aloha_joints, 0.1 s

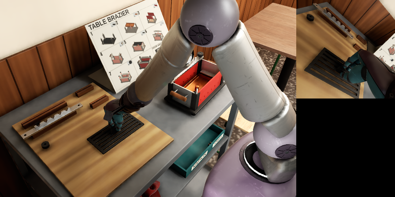R joints -42 36 -27 117 -20 -5 43, 522 142 41, 0 0 -100, 100 3 0, 7, tips 15 36 125, 22 58 127, 0 58 130, -10 40 66, -21 39 59. Torso joints 680. Base. Camera -28 526 738, 54 -53 -65, -71 -71 0
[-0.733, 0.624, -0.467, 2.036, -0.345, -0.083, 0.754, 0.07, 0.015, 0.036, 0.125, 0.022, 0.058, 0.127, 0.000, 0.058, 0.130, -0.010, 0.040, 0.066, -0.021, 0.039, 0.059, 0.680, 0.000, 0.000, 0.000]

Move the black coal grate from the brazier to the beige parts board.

[-0.730, 0.625, -0.465, 2.036, -0.345, -0.083, 0.754, 0.00, 0.014, 0.038, 0.125, 0.021, 0.053, 0.126, 0.001, 0.055, 0.129, -0.010, 0.040, 0.067, -0.021, 0.039, 0.059, 0.680, 0.000, 0.000, 0.000]
